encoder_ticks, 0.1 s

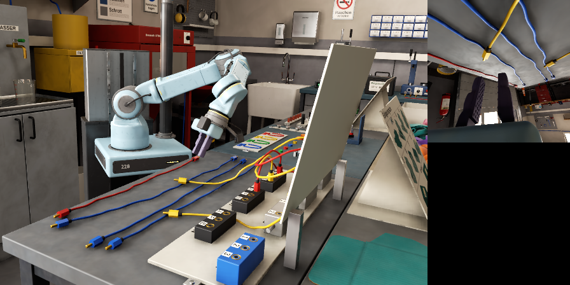R joints -66 66 -82 104 26 70 38, 545 86 100, 7 -46 -89, 99 13 1, 21. Torso joints 522. Camera 1506 -349 393, -87 43 -24, 43 90 4
1302,2804,1120,3236,2347,2841,2475,21,522

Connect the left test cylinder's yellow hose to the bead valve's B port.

1369,2863,1111,3173,2293,3004,2620,21,521
